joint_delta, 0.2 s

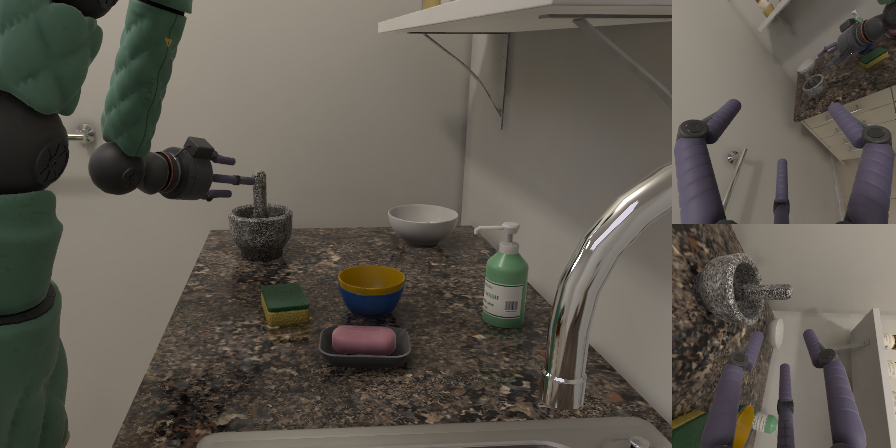R joints 16 10 35 134 24 -88 44, 447 -370 186, 76 -60 -23, 47 27 84, 54. L joints 15 6 26 105 73 69 28, 497 79 330, 26 -96 -14, -95 -23 -20, 102. Torso joints 315. Camera -611 -480 410, 96 -6 -28, -7 -100 0

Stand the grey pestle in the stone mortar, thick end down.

done
